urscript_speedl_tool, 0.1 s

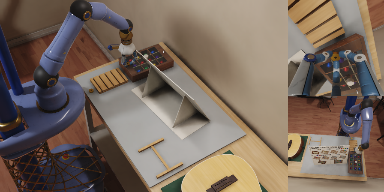R -92 1359 1505, 1 100 0, 45 0 89, 19, tips 0 -18 146, 15 8 146, -14 10 146. Base. Camera 1441, 0 73 68, 100 0 0

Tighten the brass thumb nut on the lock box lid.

speedl(in_tool([0.004, -0.001, 0.000, -0.02, 0.03, 1.96]), a=5)
rq_move(248)
set_thumb([0.000, 0.000, 0.000])
set_index([0.000, 0.000, 0.000])
set_middle([0.000, 0.000, 0.000])
set_base([0.000, 0.000, 0.00])
